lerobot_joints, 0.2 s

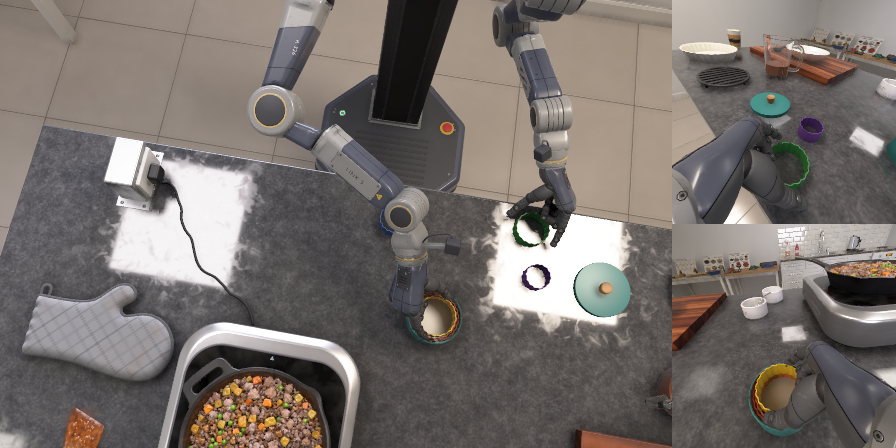R joints 5 68 -84 63 25 -48 113, 659 106 56, 24 60 -76, 93 -37 0, 51, tips 15 3 125, 15 92 126, 7 45 63, -10 42 56, -22 41 51. L joints -5 -16 19 124 -1 -56 65, 442 295 30, 59 -33 -73, -48 -88 1, 64, tips 15 7 124, 15 -100 125, 6 -44 74, -10 -40 66, -21 -39 60. Torso joints 630. Base. Camera 818 -71 1243, -25 -4 -97, -16 99 0
{"right_j1.pos": 4.5, "right_j2.pos": 67.8, "right_j3.pos": -84.4, "right_j4.pos": 62.7, "right_j5.pos": 25.1, "right_j6.pos": -47.8, "right_j7.pos": 112.8, "right_grip.pos": 53, "right_thumb_x.pos": 15.3, "right_thumb_y.pos": 3.1, "right_thumb_z.pos": 124.8, "right_index_x.pos": 14.7, "right_index_y.pos": 92.5, "right_index_z.pos": 125.8, "right_middle_x.pos": 6.6, "right_middle_y.pos": 44.9, "right_middle_z.pos": 62.8, "right_ring_x.pos": -9.9, "right_ring_y.pos": 42.5, "right_ring_z.pos": 55.8, "right_little_x.pos": -21.6, "right_little_y.pos": 41.5, "right_little_z.pos": 50.8, "left_j1.pos": -4.6, "left_j2.pos": -15.5, "left_j3.pos": 19.3, "left_j4.pos": 123.9, "left_j5.pos": -1.3, "left_j6.pos": -55.6, "left_j7.pos": 65.1, "left_grip.pos": 67, "left_thumb_x.pos": 15.1, "left_thumb_y.pos": 7.2, "left_thumb_z.pos": 124.1, "left_index_x.pos": 15.0, "left_index_y.pos": -100.5, "left_index_z.pos": 125.2, "left_middle_x.pos": 6.0, "left_middle_y.pos": -43.5, "left_middle_z.pos": 74.1, "left_ring_x.pos": -9.7, "left_ring_y.pos": -40.1, "left_ring_z.pos": 66.0, "left_little_x.pos": -21.1, "left_little_y.pos": -39.1, "left_little_z.pos": 59.7, "t1.pos": 629.5, "forward.pos": 0.0, "left.pos": 0.0, "turn_left.pos": 0.0}

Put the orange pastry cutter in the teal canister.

{"right_j1.pos": 4.5, "right_j2.pos": 67.8, "right_j3.pos": -84.4, "right_j4.pos": 62.9, "right_j5.pos": 25.0, "right_j6.pos": -48.1, "right_j7.pos": 112.9, "right_grip.pos": 37, "right_thumb_x.pos": 15.9, "right_thumb_y.pos": 15.1, "right_thumb_z.pos": 124.4, "right_index_x.pos": 15.7, "right_index_y.pos": 80.5, "right_index_z.pos": 126.6, "right_middle_x.pos": 6.6, "right_middle_y.pos": 44.4, "right_middle_z.pos": 63.5, "right_ring_x.pos": -10.0, "right_ring_y.pos": 42.7, "right_ring_z.pos": 55.6, "right_little_x.pos": -21.1, "right_little_y.pos": 41.1, "right_little_z.pos": 51.1, "left_j1.pos": -4.6, "left_j2.pos": -15.5, "left_j3.pos": 19.3, "left_j4.pos": 124.0, "left_j5.pos": -1.3, "left_j6.pos": -55.6, "left_j7.pos": 65.0, "left_grip.pos": 67, "left_thumb_x.pos": 14.9, "left_thumb_y.pos": 7.1, "left_thumb_z.pos": 124.1, "left_index_x.pos": 15.0, "left_index_y.pos": -100.4, "left_index_z.pos": 125.2, "left_middle_x.pos": 6.0, "left_middle_y.pos": -43.5, "left_middle_z.pos": 74.2, "left_ring_x.pos": -9.7, "left_ring_y.pos": -40.3, "left_ring_z.pos": 66.0, "left_little_x.pos": -20.8, "left_little_y.pos": -39.1, "left_little_z.pos": 59.7, "t1.pos": 629.5, "forward.pos": 0.0, "left.pos": 0.1, "turn_left.pos": 0.0}
